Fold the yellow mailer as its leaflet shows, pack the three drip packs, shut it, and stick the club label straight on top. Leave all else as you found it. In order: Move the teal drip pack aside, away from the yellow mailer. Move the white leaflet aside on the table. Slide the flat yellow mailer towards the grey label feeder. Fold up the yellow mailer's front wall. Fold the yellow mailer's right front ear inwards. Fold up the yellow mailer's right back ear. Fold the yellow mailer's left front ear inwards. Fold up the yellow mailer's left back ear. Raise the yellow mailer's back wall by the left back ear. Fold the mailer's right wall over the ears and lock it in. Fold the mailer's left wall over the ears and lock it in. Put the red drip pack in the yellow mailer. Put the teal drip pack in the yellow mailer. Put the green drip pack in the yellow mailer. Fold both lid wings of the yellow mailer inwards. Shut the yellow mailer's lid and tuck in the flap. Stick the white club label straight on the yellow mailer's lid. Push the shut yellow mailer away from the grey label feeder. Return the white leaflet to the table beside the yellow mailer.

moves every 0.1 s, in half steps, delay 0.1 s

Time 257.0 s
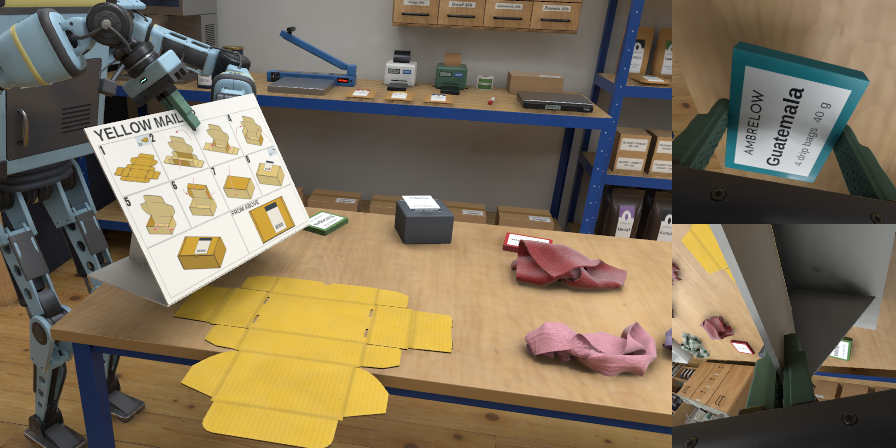C522 R441560512558582507424550542003e338541497 L437621597492599485589500454084e429555681

B501505497
hold
hold
hold
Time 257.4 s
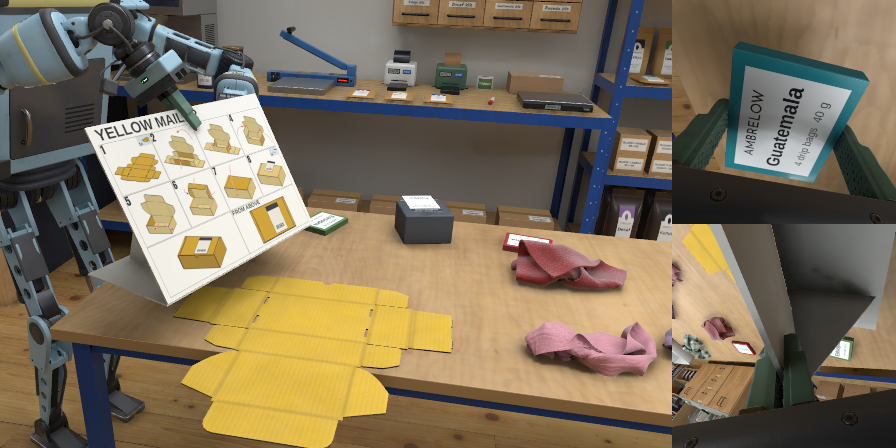C522 R442561512557582506425550543003e338541499 L438622598492599485588500453084e431555681

hold
hold
hold
hold
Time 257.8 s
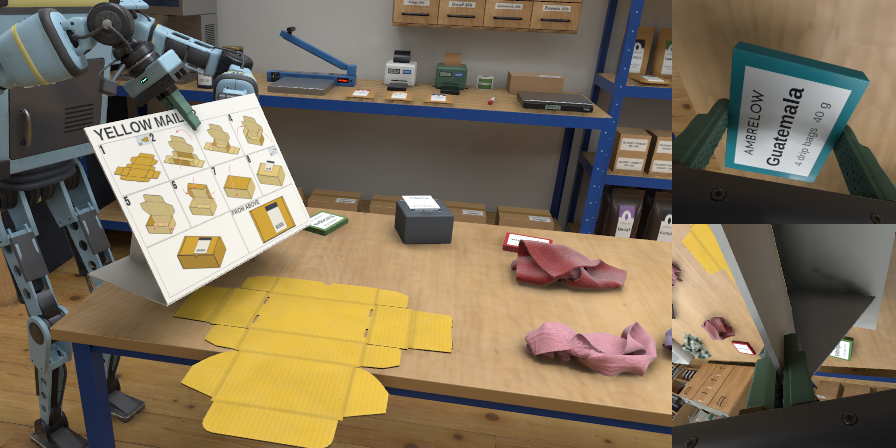C522 R442561512558582506425550543003e338541499 L438622597492599485588500453084e431555681

hold
R464498512500492500500 L503504503500482500500
R430498523498484499500 L505508508500464500500
R414500526499480497500 L505510510500458500500
R416498527501480498500 L505510508500458500500
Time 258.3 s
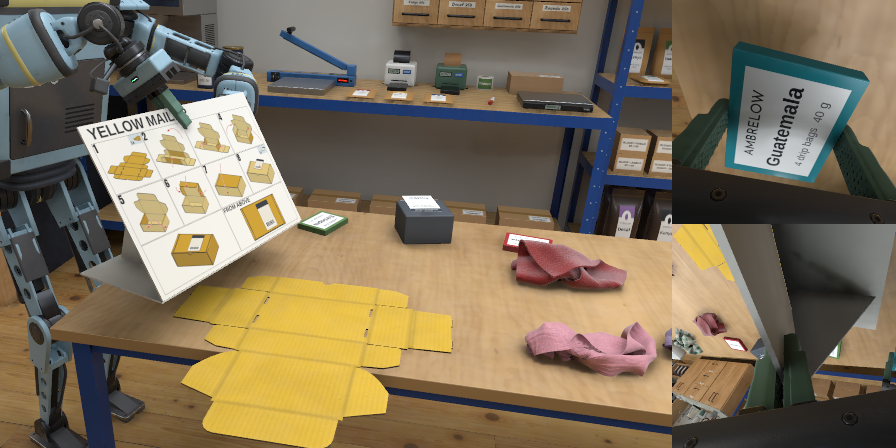C522 R432560515557581510422550537003e328544493 L439623599495599484595500469084e430557683

R418500527500480500500 L505512508500456500500
R419500528498480499500 L507512511500456500500
R420510526498480499500 L507510511500458500500
R425524524500482500500 L507510511500458500500
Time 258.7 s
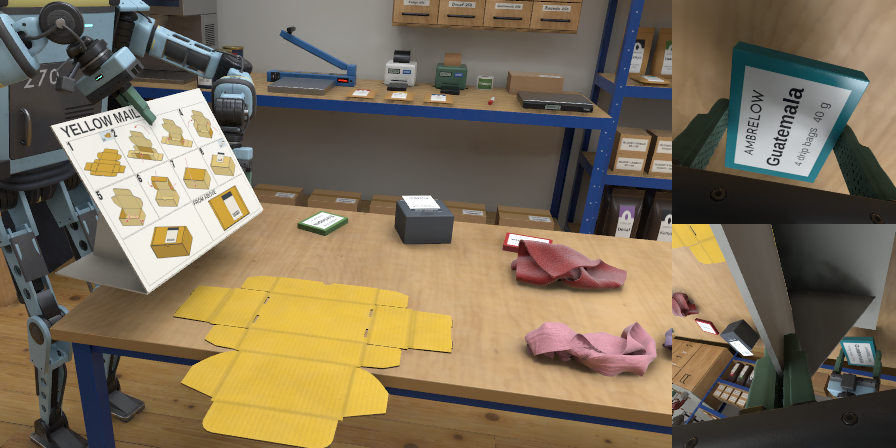C522 R415561521555581519417550525003e315546488 L440625601500598483600500501084e429559686

R433542520500484500500 L505512508500458500500
R444554518500486500500e440514491 L505514508500460500500
R467566509 L504534506500474500500e494512498
R489574502 L503554503500486500500e494518494
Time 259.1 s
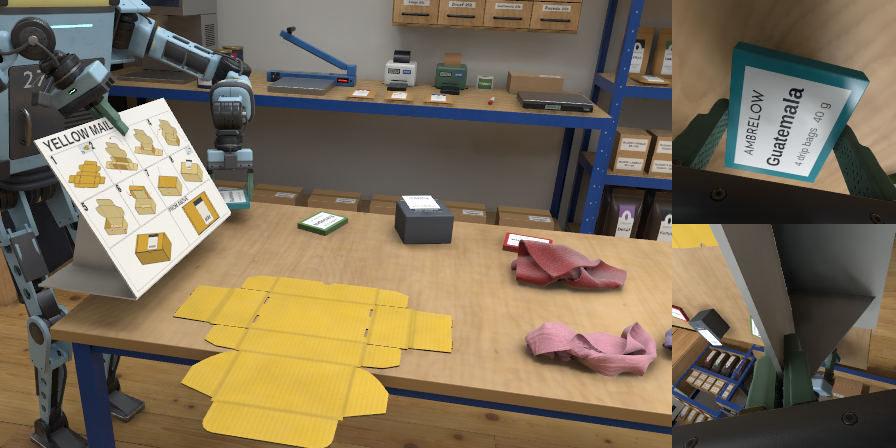C522 R401571525553581525415550516003e302550486 L441628603505598483595500531084e427562687

R500560500 L499548502
R501536498 L499530502
R500514500 L502514501
R500508500 L498510499
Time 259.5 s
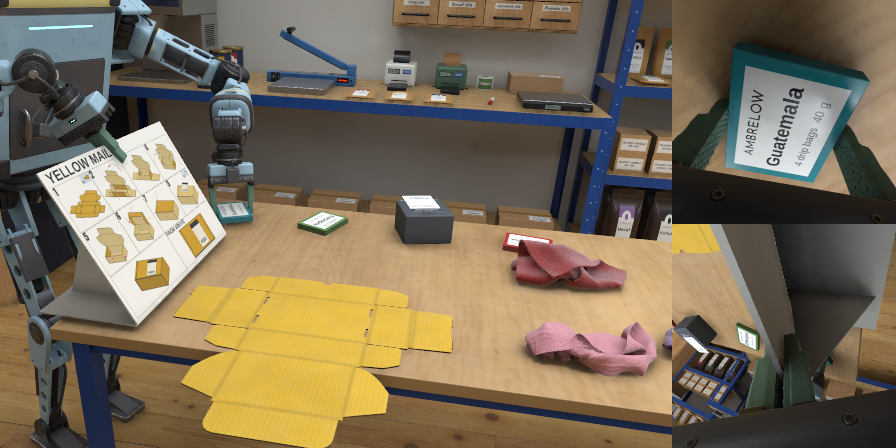C522 R401582525552581525415550515003e301554487 L442637603506598483594500534084e426565686

R500504500
R500502500500500500527 L500502500500500500526
R500500500
hold
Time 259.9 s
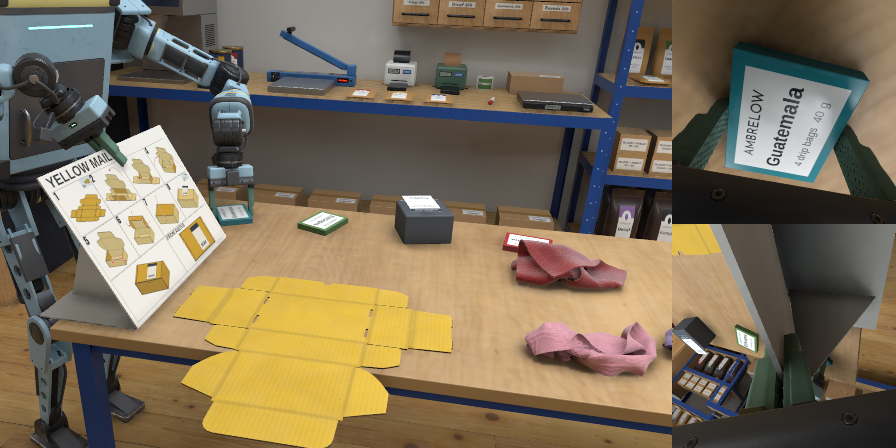C522 R401583525552582525415550516003e301554487 L441638603506598483594500534099e426565686

hold
hold
hold
hold
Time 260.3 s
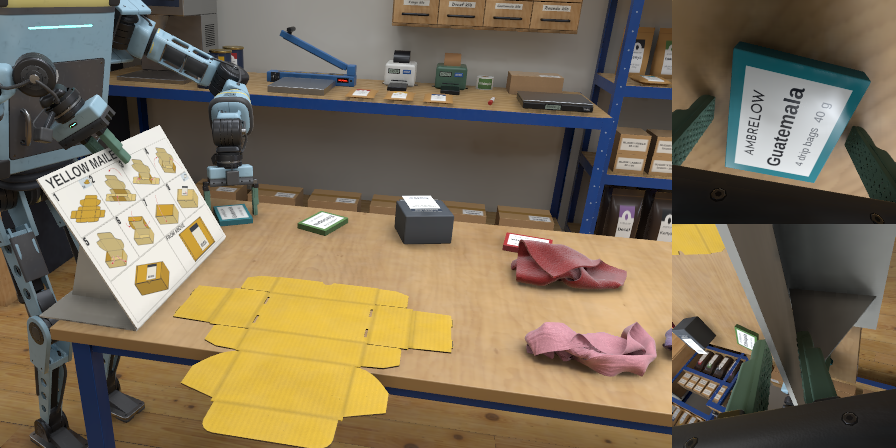C522 R401583525552581525415550516030e301554487 L441638603506598483594500534109e426565686

hold
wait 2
R486476493500500500515 L502466501
R467450486500500500520 L501428498498496499500
R454428479 L500404487490474492500
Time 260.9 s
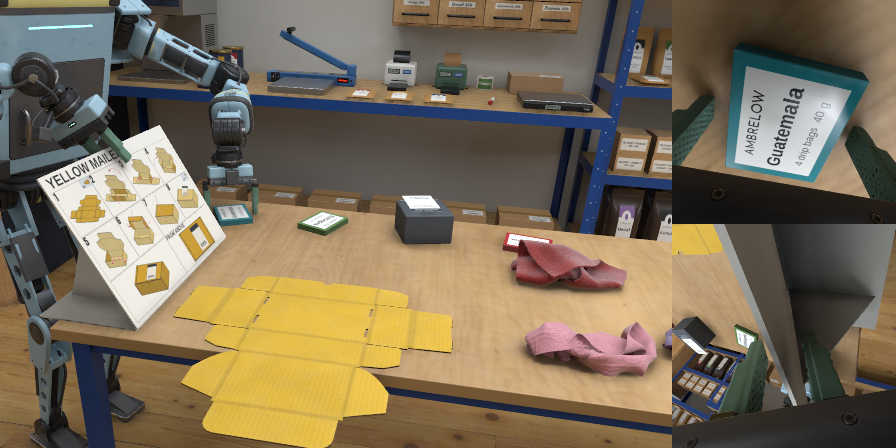C522 R399580524552581525415550516042e298551486 L442633603506598483594500534110e427562687

R451422478 L499408480482452485500
R469420486 L500406477478440479500
R490426498 L500406477478438479500e506486496
R499454502500498500500 L502406477475438480500e507486481
